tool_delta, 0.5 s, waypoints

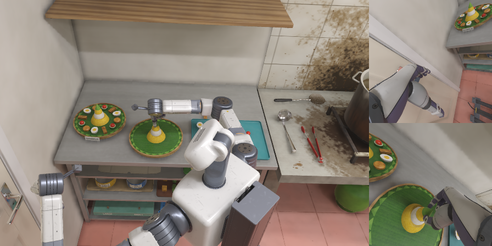R -108 1145 1223, 0 100 0, 7 0 100, 11, tips 15 27 124, 15 62 126, 6 44 71, -10 40 63, -21 40 57. L -452 1023 669, 0 100 0, 72 0 -70, 96, tips 15 12 123, 21 -106 124, 4 -106 125, -13 -107 122, -28 -104 102. Base. Camera 1268, 3 68 73, 100 -4 0

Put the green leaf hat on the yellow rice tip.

R500500503500500500499t500499500i500499500m500500500r500500500l500500500 B500500500
